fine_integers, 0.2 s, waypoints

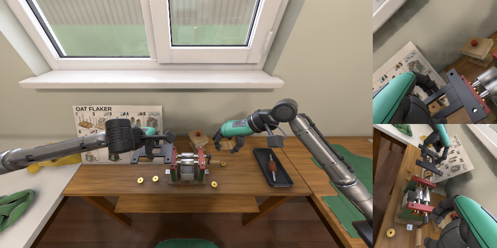R 399 -147 211, -1 1 -100, 41 91 0, 32, tips 15 23 124, 24 70 125, 6 70 125, -10 41 65, -22 40 58. L 402 125 200, 3 -1 -100, -100 0 -3, 49, tips 14 -15 124, 23 -78 125, 6 -79 126, -10 -43 56, -22 -42 51. Head 0 38. Camera 110 0 585, 75 0 -66, 0 -100 0
39857,-14732,21072,-6501,-30656,-105,3246,1496,2263,12429,2401,6991,12527,631,7027,12543,-984,4068,6499,-2174,3992,5820,40230,12521,19964,-22151,22055,-397,4852,1441,-1491,12421,2346,-7833,12541,592,-7854,12553,-990,-4284,5578,-2182,-4156,5112,2,6642

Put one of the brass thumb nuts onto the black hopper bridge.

38880,-18734,21740,-9024,-30034,19,3243,1496,2363,12429,2399,6998,12525,628,7034,12540,-984,4073,6643,-2151,3994,5829,40852,7334,21731,-22132,22059,-390,3391,1631,-3746,12008,2252,-6684,12360,503,-6760,12245,-1001,-4310,5554,-2144,-4160,5125,-13,6648
